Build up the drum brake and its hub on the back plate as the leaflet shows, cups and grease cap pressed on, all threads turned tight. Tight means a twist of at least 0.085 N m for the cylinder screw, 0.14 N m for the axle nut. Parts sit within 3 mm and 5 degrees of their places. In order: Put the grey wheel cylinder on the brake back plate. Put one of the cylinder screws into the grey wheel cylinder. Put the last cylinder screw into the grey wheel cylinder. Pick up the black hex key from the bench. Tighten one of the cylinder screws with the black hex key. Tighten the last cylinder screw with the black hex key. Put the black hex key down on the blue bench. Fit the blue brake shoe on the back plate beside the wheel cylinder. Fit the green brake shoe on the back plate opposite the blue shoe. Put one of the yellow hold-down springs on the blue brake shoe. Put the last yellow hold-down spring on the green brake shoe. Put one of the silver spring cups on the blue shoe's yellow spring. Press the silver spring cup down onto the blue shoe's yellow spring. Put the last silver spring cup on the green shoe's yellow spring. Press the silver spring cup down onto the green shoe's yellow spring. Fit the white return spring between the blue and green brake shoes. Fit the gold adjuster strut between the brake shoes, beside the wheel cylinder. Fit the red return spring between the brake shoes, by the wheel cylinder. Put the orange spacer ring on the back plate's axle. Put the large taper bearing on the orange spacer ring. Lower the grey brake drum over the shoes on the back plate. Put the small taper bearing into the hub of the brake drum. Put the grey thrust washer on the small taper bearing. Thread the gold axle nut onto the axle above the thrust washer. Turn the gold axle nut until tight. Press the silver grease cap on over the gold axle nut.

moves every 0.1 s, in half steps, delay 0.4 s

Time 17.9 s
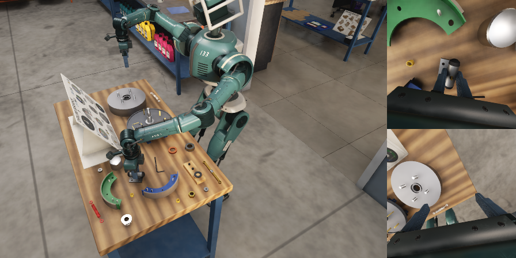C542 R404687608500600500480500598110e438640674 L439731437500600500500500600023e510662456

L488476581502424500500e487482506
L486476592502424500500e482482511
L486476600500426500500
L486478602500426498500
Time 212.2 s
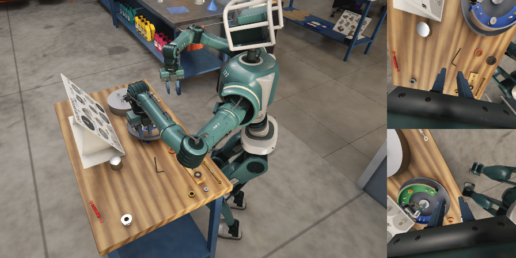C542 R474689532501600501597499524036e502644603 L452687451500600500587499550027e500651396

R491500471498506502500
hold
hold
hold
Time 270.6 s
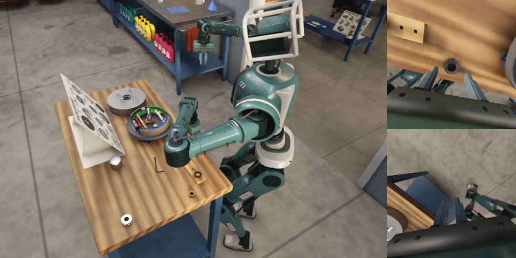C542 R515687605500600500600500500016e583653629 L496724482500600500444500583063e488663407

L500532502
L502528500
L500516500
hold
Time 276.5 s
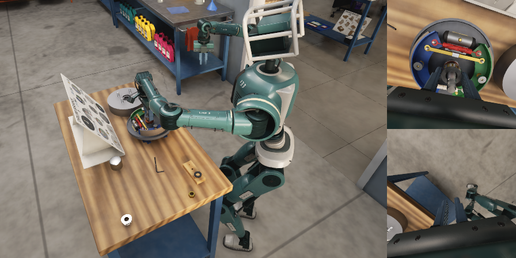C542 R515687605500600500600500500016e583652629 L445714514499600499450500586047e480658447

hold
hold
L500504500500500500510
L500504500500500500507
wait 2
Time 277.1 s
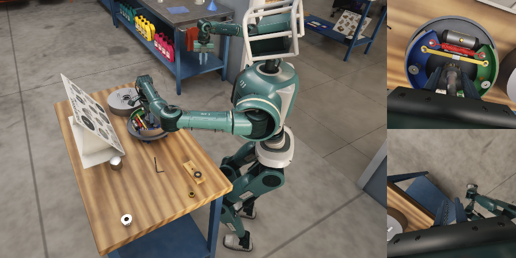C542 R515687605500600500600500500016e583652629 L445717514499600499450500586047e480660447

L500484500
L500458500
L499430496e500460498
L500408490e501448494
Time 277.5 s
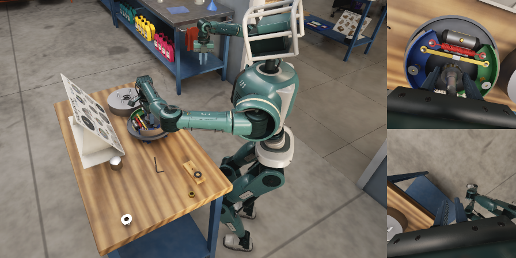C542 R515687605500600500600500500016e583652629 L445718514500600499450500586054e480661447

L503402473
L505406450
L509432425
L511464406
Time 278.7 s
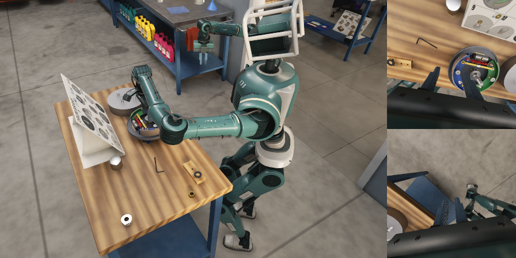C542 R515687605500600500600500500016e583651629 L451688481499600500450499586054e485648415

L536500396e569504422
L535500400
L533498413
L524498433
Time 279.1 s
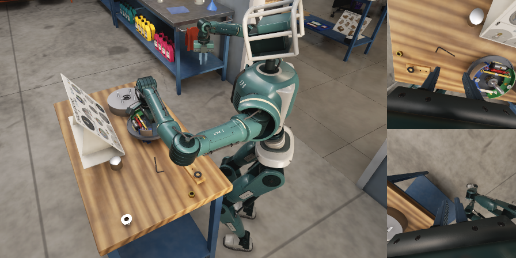C542 R515687605500600500600500500016e583652629 L458688458499600500450499586054e495650395

L514498457
L505498483
L501500496
hold
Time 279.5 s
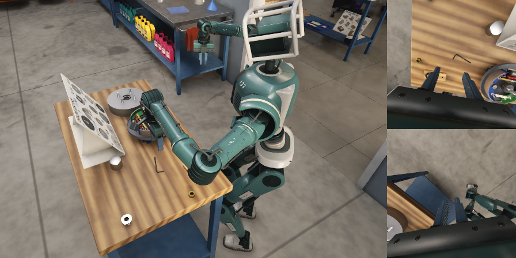C542 R515687605500600500600500500016e583652629 L466687437499600500450500586054e511652380

hold
B501498501
B505494506
B511488512
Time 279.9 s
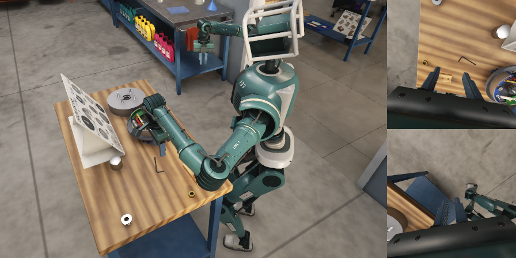C542 R515687605500600500600500500016e583652629 L468687431500600500450500586054e515653376

B517481519
B522475524
B526471529
B529469531
B530467533
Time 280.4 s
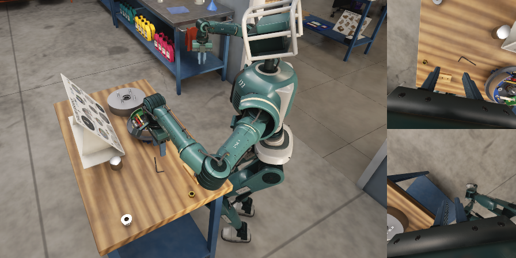C542 R512687607500600500600500502016e579652632 L468687432500600500448500586054e515653378

B530467534
B530467534
B528469531
B525472527
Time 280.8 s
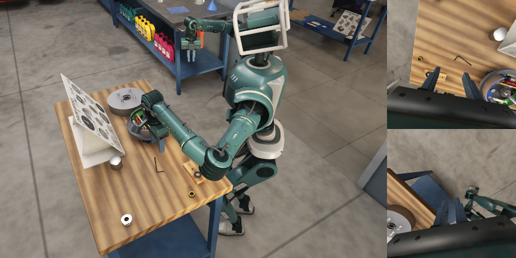C542 R495687615500600500599500510016e560652645 L466687437500600500441500581054e518653387

B521477523
B516482519
B511488512
B505495506
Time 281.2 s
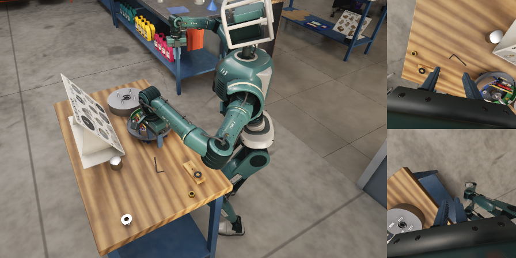C542 R474687622500600500598500520016e536652659 L463687443500600500433500575054e520653398

hold
hold
hold
hold
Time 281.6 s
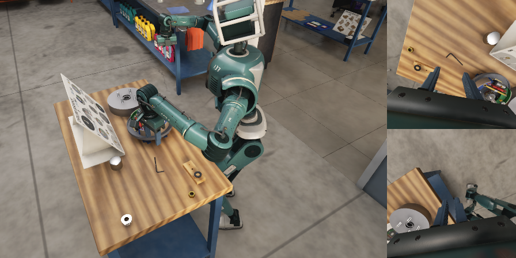C542 R461687626500600500597500526016e522652666 L460687446500600500429500571054e520653404

hold
hold
L488504523504494501500
L474508549506488501497
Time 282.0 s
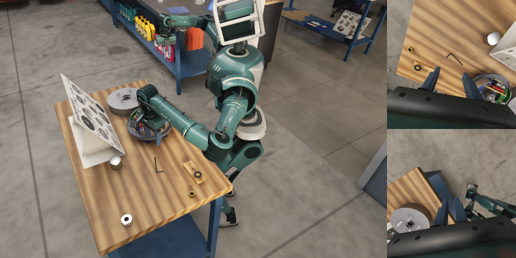C542 R461687625500600500597500526016e521652666 L461687445500600500429500571054e520653404

L462514572509482502500
L455516588513478502500
L450516595514474501500
L449516597514474501496
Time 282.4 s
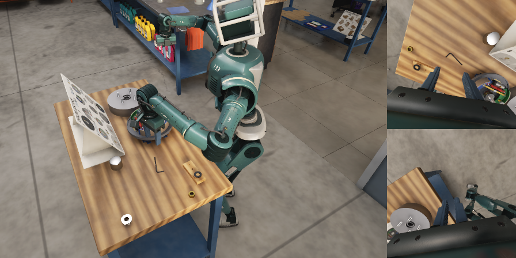C542 R461687625500600500597500526016e521652666 L460687447499600501428499569054e519653405

L449518599514476501500e437496542
L450516595514476501500
L450516595516474501500
R497502496 L449518597516476499496
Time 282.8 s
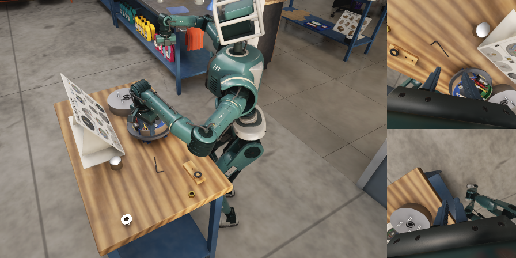C542 R461687625500600500597500526016e521652666 L450691464498600508418493557051e506653411

R478508482494506501500 L449516597516476499500
R457516465488512502504 L448516595516476499500
R437524446480518504500 L448516595516476497500e452506562
R423528435476520504506 L448518595516476497496e455508565
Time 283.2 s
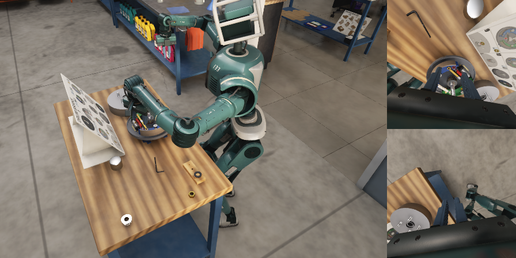C542 R461687625500600500597500526016e521652666 L439694485495598518409488539047e492653420

R416530432476522504500 L448516595516476497500e458512569
R416530430476522504503 L448516595516476497500e462516572
R413530426474522503500 L448516595515476495500e467514575
R413532426472522503503 L448516595517476495496e470514579
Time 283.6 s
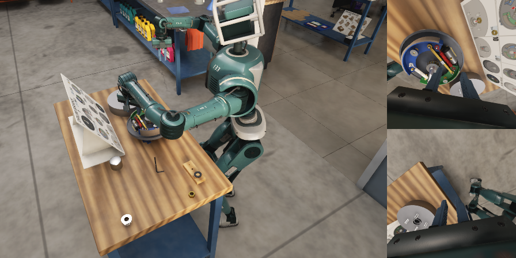C542 R453690618498600492598503518020e515652664 L428698506493596528403487521043e481655434

R414528428472524501500 L448514595517476495500
R414530428469526500503 L449518597519474492500
R416532428467526500500 L448520595519474492500
R421536433469524498500 L451524586519474492497
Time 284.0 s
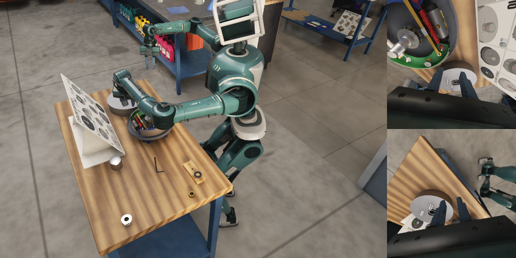C542 R435697603494597475600506501026e501653656 L418702527490592537401489502039e472658450

R440534450477516498500 L463526564513482496500
R459530467488508500500 L475526541508490499500
R481516485 L487514519
R495504495498502502500
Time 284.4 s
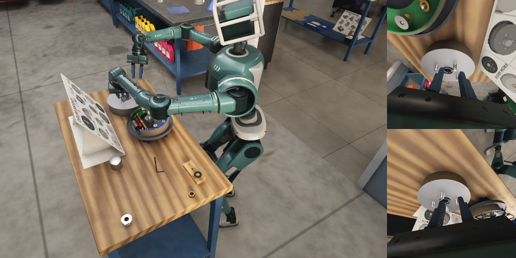C542 R417703587489589456598503482032e489659647 L407705547488587548402496483035e467662469

R500500500
hold
hold
hold
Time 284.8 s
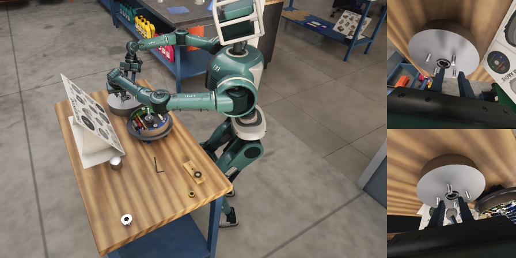C542 R408709580487584447597500475032e483664640 L401710558486584552403500474032e467665481

hold
hold
R500500498
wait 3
R502512502 L500514498502500498500
R502528502 L502530498
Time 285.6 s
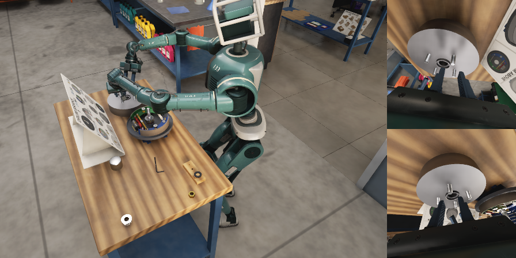C542 R408709579486584447597500474032e484664640 L401710557486584552403499474032e467665481

R500540502 L500542500
R500542500 L500542500
R500534500 L500534500
R500522500 L500522500
R500510500 L500512500
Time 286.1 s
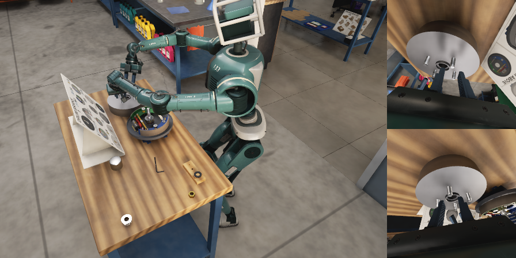C542 R408712580486584447597500474032e484665640 L401713557487584553403501474032e467667481

hold
hold
R500500500500500498468 L500498500500498500468
hold
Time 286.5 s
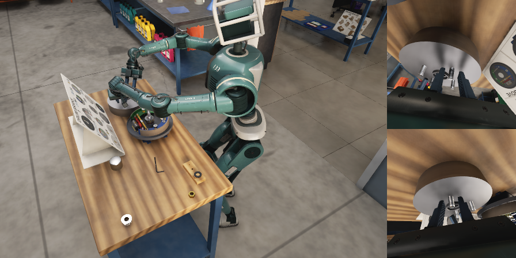C542 R408719580486584447597500474032e484668640 L401720557487584553403501474032e468671482

L500500500500500500500
hold
hold
hold
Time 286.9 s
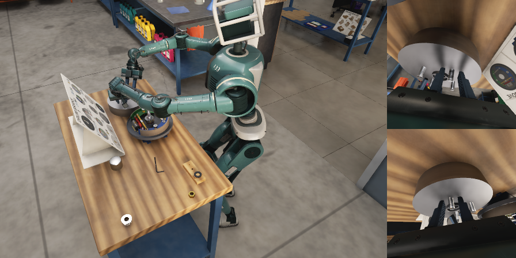C542 R408720580486584447597500474026e484668640 L401721557486584553404501474030e468671482

hold
hold
R500494500 L498494500
R500490500 L498488500
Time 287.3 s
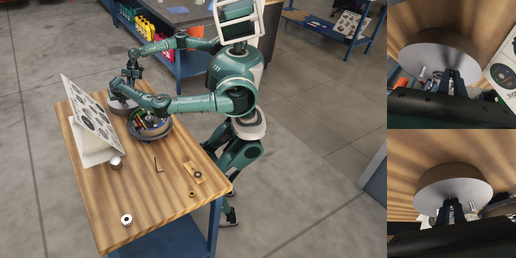C542 R408720580486584447597500474011e484668640 L401721557486584553403500474011e468671481

R500482500 L498482500
R500472500 L498472500e500482500
R500454500 L500454500e496470499
R502434500500500502500 L500432500
R502412500e501458506 L502410498
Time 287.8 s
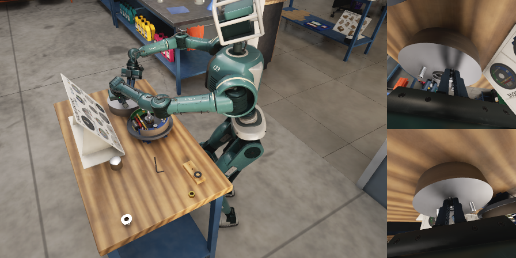C542 R408720580486584447597500475011e484668640 L401721557486584552403500474011e468671481

R504392501e501450506 L503390495
R506388501e500454502 L507388495
R510392498e505460503 L511390492
R519400492e505462505 L518398487
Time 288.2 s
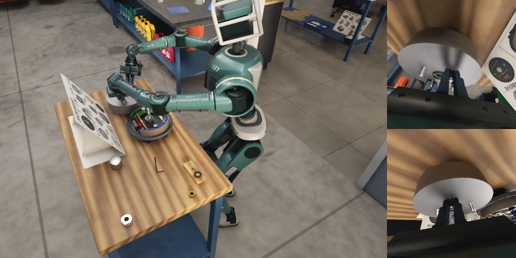C542 R407713580487584448597499474011e483666640 L401714557487584552403502474011e467668481

R524400487e507460505 L525400481
R536406477e512460508 L538406473
R551422468e514470512 L552422462
R564440460e517478517 L563440454
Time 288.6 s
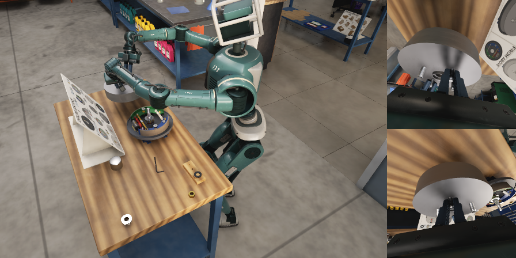C542 R409693579487584448597499475011e483657640 L402694557487584552404501473011e467658480

R573458454e520488521 L572458448
R576474449e517490517 L575474444
R573482444e510490508 L572482438
R566486439498498500500e502490500 L567486433
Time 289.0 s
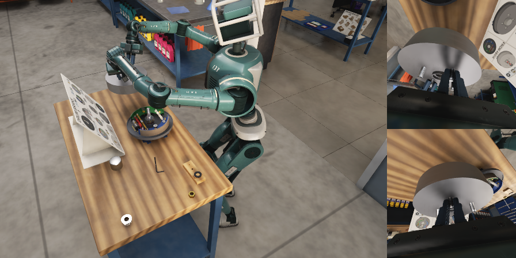C542 R417678573487585448597499474011e485650641 L410679551486584552404501473011e468650470

R561486434e494486491 L560486428
R554486427e486482480 L553486423
R545486423e478482469 L544486419
R538486418e472484460 L537486412
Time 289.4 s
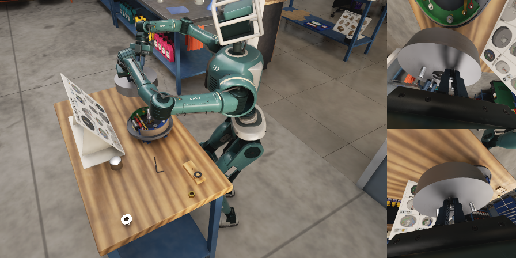C542 R432675562486585448597500474011e488648644 L425676539486584552404501473011e472649452

R532486419e469484451 L529486413
R526488422e470482449 L525488416
R524488431e475484454 L523488425
R519494448e481490461 L518494442500500502500
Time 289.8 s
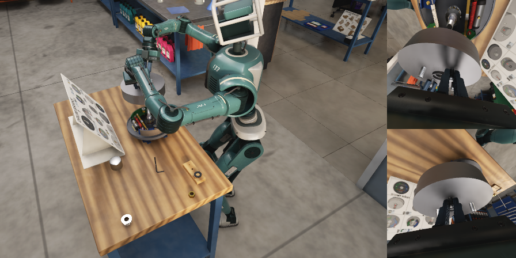C542 R442675546487585448597499474011e485644640 L435676523486584552404501473011e480650435

R514500463e487496474 L512500457
R507510482e494502489 L506510477
R504516497e498508498 L502516491
R503520504e499514504 L502520498
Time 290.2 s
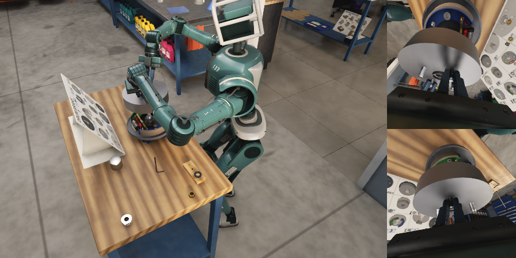C542 R447675529487585448597499474011e479641629 L440676507487584553404501474011e491653422

R503522504e499514504 L502522498
R502526502e499514504 L502528498
R505532503e499518504 L502532498
R505532503e499520504 L502532498
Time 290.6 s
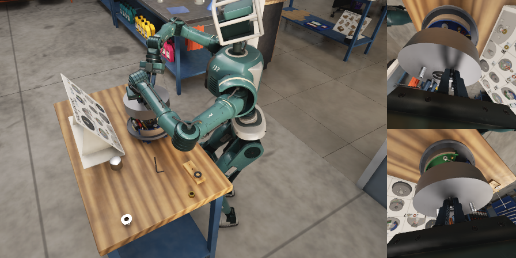C542 R448681525487584448597500474011e477642626 L441682503487584552404501474011e495655418

R505526503e498518502 L502526498
R502510502e500506502 L502510498
Re503496504
hold
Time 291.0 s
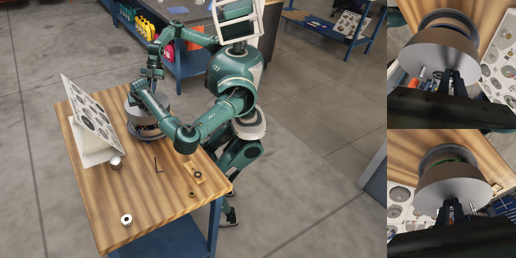C542 R448689525486585448597500474011e476646626 L441690503487584553403501474011e496658417

hold
hold
R505492503 L504492497
R506496501 L505496495
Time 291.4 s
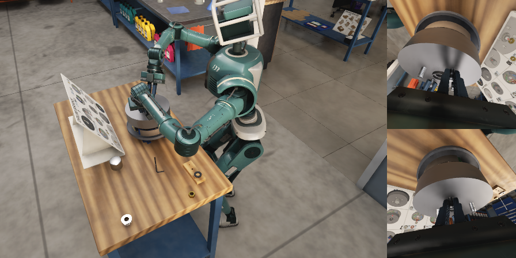C542 R448694525487584448597499474011e476648626 L441695503487584552403501474011e496660417

R506506501 L506506497
R507514503 L504514497
R507522503 L504522497
R505522503 L504522497
R505520503 L504520497
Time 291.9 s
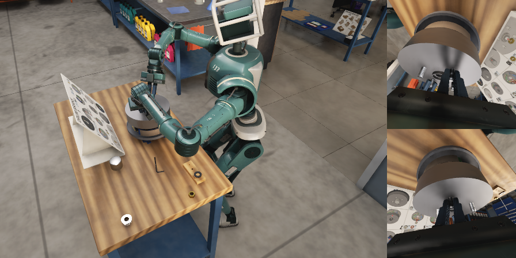C542 R448694525486584448597500474011e476648626 L441695503487584552404501474011e497660417

R505518503 L504518497
R505512503 L502512498
R507506503 L504506497
hold
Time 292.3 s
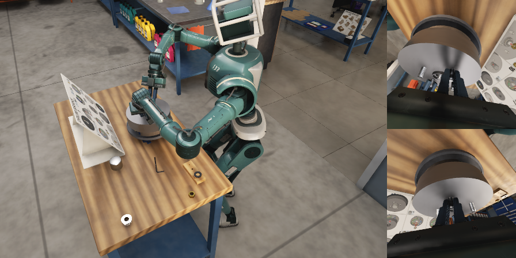C542 R448701525486584448597500474011e475651626 L441702503487584552403501474011e497663416

R507492503 L504492497
hold
hold
R504500501498498500515 L502500500502500500515
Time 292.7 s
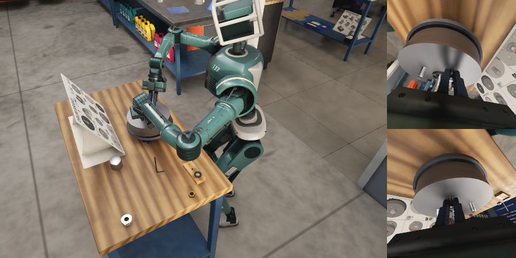C542 R448706525486584448597500474011e475654626 L441707503487584552403501474011e497665416

hold
hold
hold
R500492500 L502492500
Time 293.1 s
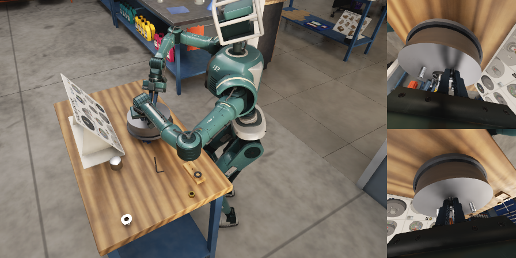C542 R448706525486584448597500474012e475654626 L441707503486584553403500474012e497665416

R502464500 L502466500
R504446520504500497500 L501452482496504503500
R506448556509500496500e523466534 L500462445491514506503
R510460586513500496500e536464552 L499482415483524509506
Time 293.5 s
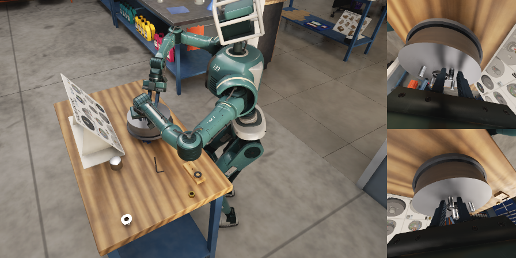C542 R448706525486584447597500475026e475654627 L441707503486584553403501474026e498665416

R515474603519500494500e541476556 L496500399480532514500
R516486611521500494500e545486559 L497514393478534514503
R514490611519500494500 L497520393479532510500
R515490613519500494500 L497522393481530508500
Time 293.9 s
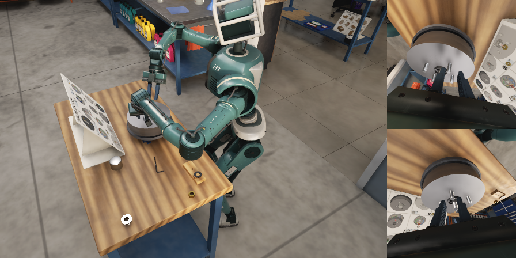C542 R449696533487586451597500475026e477649630 L441699495487585550402497481032e500662414

R515492615519498494500 L497522393483528507500
R515492613519498494500 L497520393483528509505
R514494611517500495500 L495520395483528507500e526494487
R515492615519500494500 L494522391483530505503
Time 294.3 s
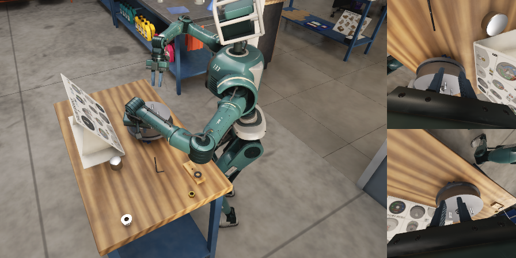C542 R452692556490593463597500474026e487646643 L441702472490591540401487506035e508661409

R515492617519500494500e560500538 L496522391485530505500
R513492618519500494500e559504536 L496522391485530505500
R515492613517500495500e554508529 L496520391485530505500
R513492614517500495500e551508525 L495520393484530503505
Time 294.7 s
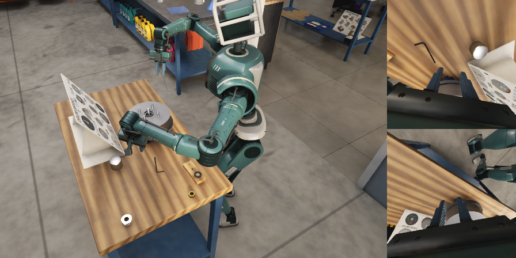C542 R455690580494597475597500474026e500646654 L440706449493595530405484528043e514661406

R512492612519500494500 L497522393484530503500
R512492597518500497500 L495522395482530503503
R510494577514500497500 L497522393482532501500
R505498548 L495524395482536499503
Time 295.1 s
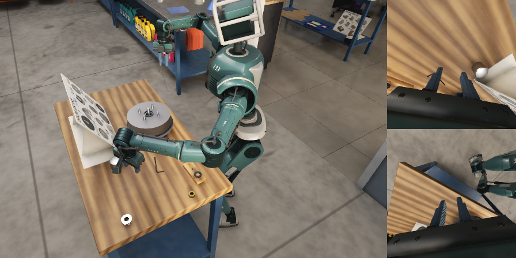C542 R459688605497599488597500474026e512648662 L439711425495598521415485550047e517661405

R502500520504500497500 L493526398482536499500
L494528412486530499500
R500500500502500500500 L497530440490518500500
L498524466494510501500
